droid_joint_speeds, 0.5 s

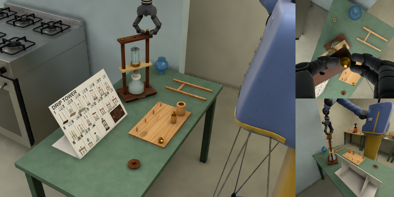R joints 126 37 -138 97 -64 25 -56, 813 -345 394, -1 -1 -100, -94 -34 1, 28, tips 0 -26 158, 15 24 160, -15 24 160. Torso joints 749. Base. Camera 11 1191 1136, 38 -73 -57, -89 -46 0

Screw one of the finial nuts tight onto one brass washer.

[-0.03, 0.03, 0.06, 0.00, -0.06, -0.03, -0.02, 0.85, 0.000, 0.008, -0.002, 0.000, -0.004, -0.001, 0.000, -0.005, -0.003, -0.001, 0.000, 0.000, 0.000]
